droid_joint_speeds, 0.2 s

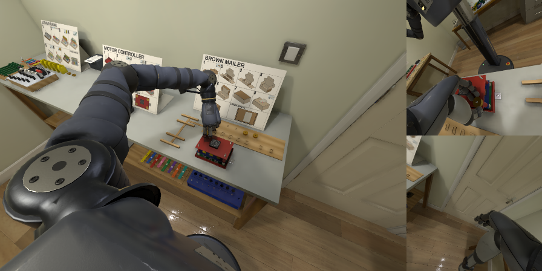R joints -8 65 54 127 79 -105 16, 358 -452 331, 0 0 -100, 100 0 0, 96, tips 15 -12 123, 21 106 124, 4 106 125, -13 107 122, -28 104 102. L joints 83 54 -102 77 123 -87 -118, 478 320 94, 2 2 -100, 70 71 3, 22, tips 16 -28 124, 25 -66 125, 5 -65 124, -10 -43 56, -22 -42 51. Torso joints 735. Base. Head 38 50. Camera 111 47 622, 50 40 -77, 62 -78 0

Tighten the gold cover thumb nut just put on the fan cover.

[-0.01, -0.02, 0.00, 0.01, -0.01, 0.00, 0.00, 0.00, 0.000, 0.000, 0.000, 0.000, 0.000, 0.000, 0.000, 0.000, 0.000, 0.000, 0.000, 0.000, 0.000, 0.000, 0.000, -0.05, 0.50, 0.02, 0.42, 0.20, 0.95, 1.29, 0.68, -0.004, 0.019, 0.005, -0.002, -0.009, -0.001, 0.006, -0.010, 0.000, 0.001, 0.016, 0.016, 0.003, 0.015, 0.015, 0.006, 0.000, 0.000, 0.00, 0.00, 0.00]
